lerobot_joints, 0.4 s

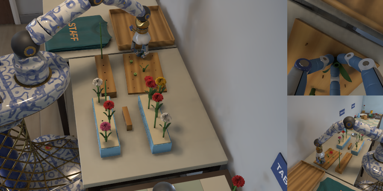R joints 1 59 6 73 -7 49 31, 633 18 31, 0 0 -100, 91 -42 0, 9, tips 0 -11 146, 11 6 146, -11 6 146. Torso joints 566. Base. Camera -184 -1195 1225, 40 57 -72, 84 -54 4
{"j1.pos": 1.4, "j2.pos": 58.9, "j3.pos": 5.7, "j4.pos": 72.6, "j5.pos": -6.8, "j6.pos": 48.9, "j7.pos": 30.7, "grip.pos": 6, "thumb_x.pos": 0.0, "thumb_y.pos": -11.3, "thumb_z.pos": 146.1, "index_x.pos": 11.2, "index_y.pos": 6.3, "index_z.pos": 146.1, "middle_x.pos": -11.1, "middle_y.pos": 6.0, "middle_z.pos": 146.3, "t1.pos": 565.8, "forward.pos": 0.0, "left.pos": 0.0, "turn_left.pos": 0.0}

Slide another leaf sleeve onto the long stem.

{"j1.pos": 4.0, "j2.pos": 49.4, "j3.pos": 6.0, "j4.pos": 81.8, "j5.pos": -6.3, "j6.pos": 49.1, "j7.pos": 28.5, "grip.pos": 0, "thumb_x.pos": 0.0, "thumb_y.pos": -8.5, "thumb_z.pos": 144.5, "index_x.pos": 6.9, "index_y.pos": 4.3, "index_z.pos": 143.9, "middle_x.pos": -6.4, "middle_y.pos": 3.4, "middle_z.pos": 143.5, "t1.pos": 565.9, "forward.pos": 0.0, "left.pos": 0.0, "turn_left.pos": 0.0}
